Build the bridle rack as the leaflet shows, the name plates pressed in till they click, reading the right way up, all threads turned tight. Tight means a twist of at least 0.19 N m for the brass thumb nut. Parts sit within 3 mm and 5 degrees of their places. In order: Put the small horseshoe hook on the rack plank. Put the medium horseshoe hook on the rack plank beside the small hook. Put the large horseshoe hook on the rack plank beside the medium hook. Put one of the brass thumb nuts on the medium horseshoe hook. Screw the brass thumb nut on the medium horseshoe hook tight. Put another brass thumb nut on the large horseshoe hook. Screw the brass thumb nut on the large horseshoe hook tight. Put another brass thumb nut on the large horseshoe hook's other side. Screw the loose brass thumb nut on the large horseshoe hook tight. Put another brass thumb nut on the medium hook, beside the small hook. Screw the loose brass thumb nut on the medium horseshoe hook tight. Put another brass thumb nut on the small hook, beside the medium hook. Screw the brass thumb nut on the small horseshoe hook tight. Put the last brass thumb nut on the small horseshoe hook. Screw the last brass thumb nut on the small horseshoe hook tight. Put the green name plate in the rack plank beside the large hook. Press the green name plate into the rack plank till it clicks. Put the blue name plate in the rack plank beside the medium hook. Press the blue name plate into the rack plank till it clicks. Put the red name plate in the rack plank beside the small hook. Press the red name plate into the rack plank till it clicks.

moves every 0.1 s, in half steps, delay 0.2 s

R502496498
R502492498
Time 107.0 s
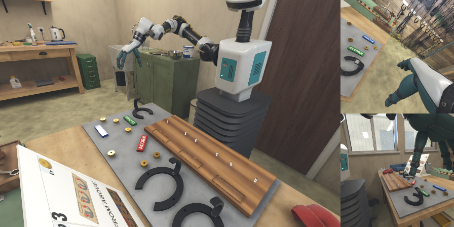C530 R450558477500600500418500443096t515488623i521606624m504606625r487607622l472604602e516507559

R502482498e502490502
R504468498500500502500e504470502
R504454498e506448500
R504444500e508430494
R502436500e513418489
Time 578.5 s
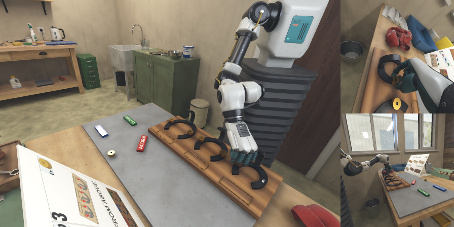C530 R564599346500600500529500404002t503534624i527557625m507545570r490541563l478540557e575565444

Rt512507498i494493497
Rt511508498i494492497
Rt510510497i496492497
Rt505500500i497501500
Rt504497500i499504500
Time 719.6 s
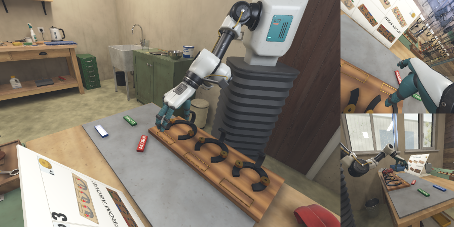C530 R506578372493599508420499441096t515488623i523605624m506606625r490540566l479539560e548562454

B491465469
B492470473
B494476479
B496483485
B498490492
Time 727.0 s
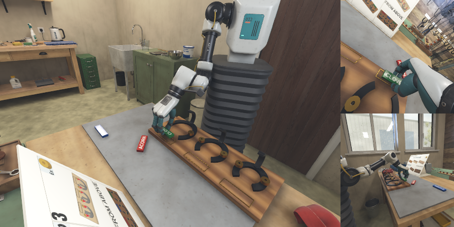C530 R501597384500600500426500433021t515528624i524564625m506565625r489542556l478542551e551570471

hold
R504498500
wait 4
R502496502
hold
hold
R504496496
R506496492
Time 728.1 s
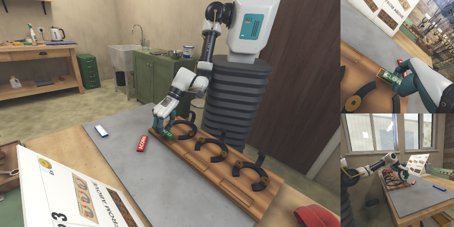C530 R501598384500600500426500433021t515528624i524564625m506565625r489542556l478542551e551570471

R509498488
R508502490
R506504494
R504508498
R502508500
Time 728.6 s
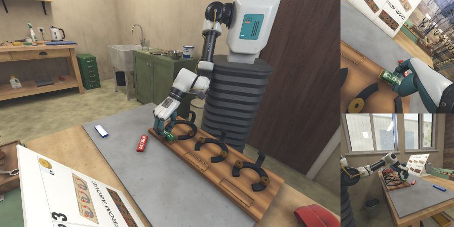C530 R502599382500600500426500433021t515528624i524564625m506565625r489542556l478542551e552569470

R502508502
R502504500
R502504500
R502502502
R502500502
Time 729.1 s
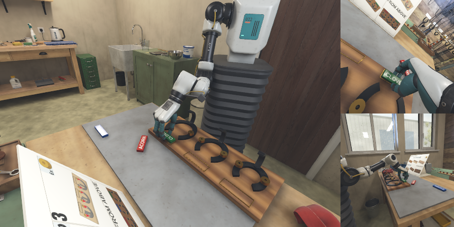C530 R502601382500600500426500433021t516528624i524565625m506565625r489542556l478542551e553570470

hold
hold
Rt500508498i499496499m500496499
R502498502t500501500i500500501m500500501
Rt500498500i500502500m500502500
R502498502t500498500i500503500m500503500
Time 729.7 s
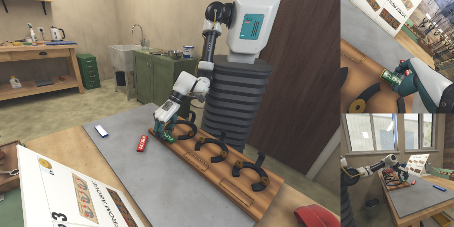C530 R502601382500600500426499433022t516528624i524565625m506564625r489542556l478542551e553570470

hold
Rt500499500
R502494500m500501500r500498502l500499501
R502490500i500501500m500501500r500498506l501498505
R502486500t499499500r500500505l500499504
R502484500r500500504l500499503
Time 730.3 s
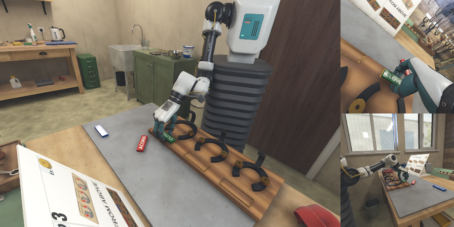C530 R502602382500600500426500433027t516526624i524568626m506567625r489542556l478541551e553570470

R498482498m500501500l500500502
R492480494r500500502
R487482487r500500502l501500502
R483488483r500500502
R485496483r500500502l501500502
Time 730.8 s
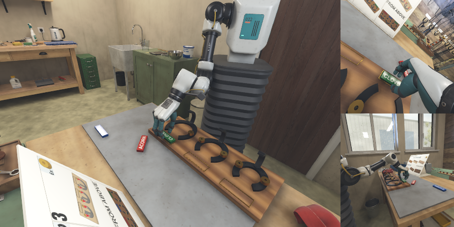C530 R502599382500600500426500433029t515525624i524569626m506569625r490541562l478540556e552569469

R490502492r500500502
R498508498
R504508502r500499501l500499501
R504508502
R504512502
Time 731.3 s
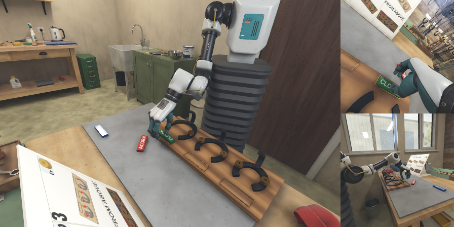C530 R498598379500600500426500433029t515525624i524569626m506569625r490541565l479540559e549568466

R504516502
R504520502
R504524504t501499501
R504528504
R504530504
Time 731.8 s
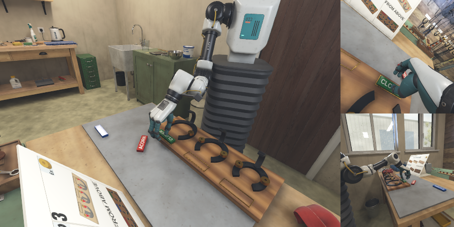C530 R498599378500600499426499433029t514525624i524569626m506569625r490540566l478539560e549568466

hold
hold
R502496502t502492502i500505500m500505501
R496464504500500500500t502491502
R466442508t501489501m500504500
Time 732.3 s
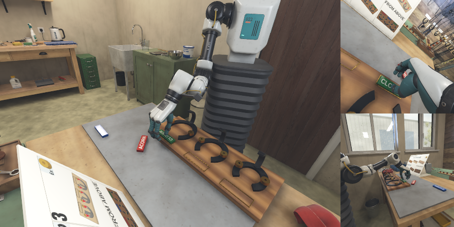C530 R498599379500600499426499433028t514526624i524569626m506569625r490540566l478539560e549568466

R429436515498502502500t500497500
R397456525t499501499
R378476528
R368490532t499502499
R366492529500502500500
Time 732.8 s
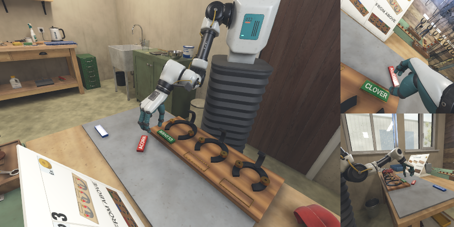C530 R487590381500600499425500434041t516518625i524574626m506574625r490540566l478539559e538565467

R366494529
R370494528
R374498528500502502500
R382504528
R403514525
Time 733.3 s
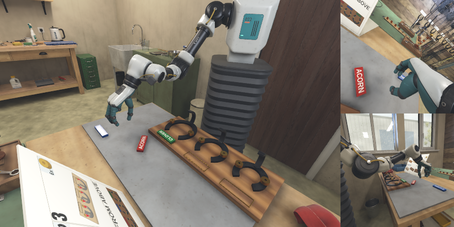C530 R455589388501600500425501434039t515520624i524574626m506574625r490540566l478539560e515556471

R429520519
R459524510
R484522505
R498516502
R504508502502502500500
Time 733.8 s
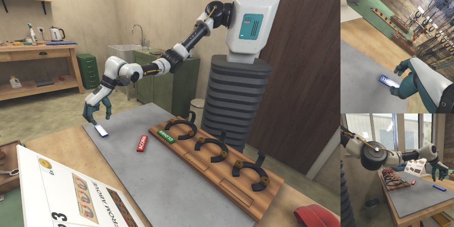C530 R433593392501600500424500435039t515520624i524574626m506574625r490540566l478539559e507547468

R504502502
hold
hold
hold
R502508504498500502500
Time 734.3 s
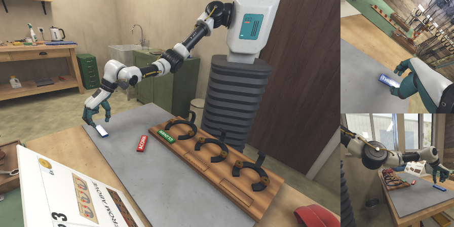C530 R433596393501600501424501436039t515520624i524574626m506574625r490540566l478539559e507546466

R500520506
R500536508
R498540506
R500536504500500502500
R502524502
R504512502
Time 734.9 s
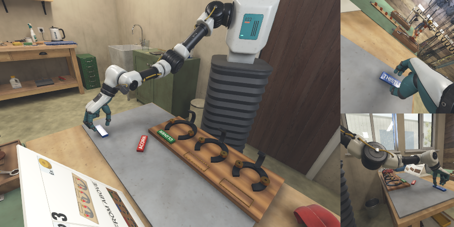C530 R432602393500600500424500436039t515520624i524574626m506574625r490540566l478539560e508547466

R504504502
hold
hold
R502496502t500504500i500494500m500495500
hold
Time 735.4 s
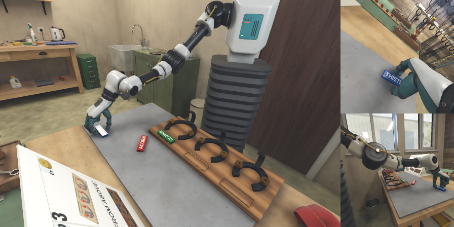C530 R432607393499600500424499436039t515520624i524574626m506574625r490540566l478539559e509547464

Rt500504500i500494500m500495500
Rt500504500i500494500m500495500
Ri500494500m500495500
Rt500504500i500494500m500495500
Rt500504500i500493499m500495500
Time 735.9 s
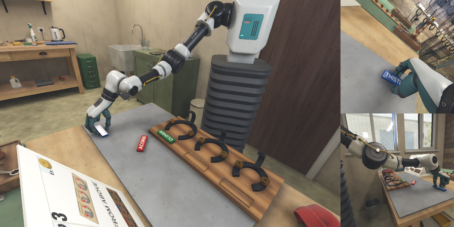C530 R432607393499600500424499436028t515524624i524567626m506568625r490540566l478539560e509547464

Rt500499500i500498499m500498500
Rt500506499i499496499m500498499
Rt501514497i498494498m500496498r500500497l501501498
R504494502t502519495i498491498m500493497
R504480502i499491497r500500497l501501497
